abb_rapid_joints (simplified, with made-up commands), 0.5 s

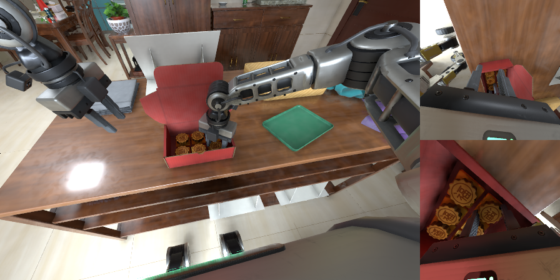R joints 95 29 -114 103 -90 68 -70, 418 -101 29, 0 0 -100, -61 -79 0, 48. L joints 91 51 -76 112 -84 92 -50, 421 168 197, 8 -18 -98, 92 -36 14, 34. Torso joints 391. Base. Head -12 50. Camera 115 -15 439, 63 -13 -77, -20 -98 0
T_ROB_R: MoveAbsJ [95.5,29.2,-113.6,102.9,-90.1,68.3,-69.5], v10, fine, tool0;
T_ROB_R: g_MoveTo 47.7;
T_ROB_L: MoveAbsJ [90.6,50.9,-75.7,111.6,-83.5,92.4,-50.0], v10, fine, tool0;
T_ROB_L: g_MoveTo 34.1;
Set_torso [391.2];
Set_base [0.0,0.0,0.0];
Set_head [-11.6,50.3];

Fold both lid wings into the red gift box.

T_ROB_R: MoveAbsJ [95.6,29.2,-113.5,102.9,-89.9,68.5,-69.6], v10, fine, tool0;
T_ROB_R: g_MoveTo 62.7;
Set_base [0.0,-0.1,0.0];
Set_head [-11.5,50.3];
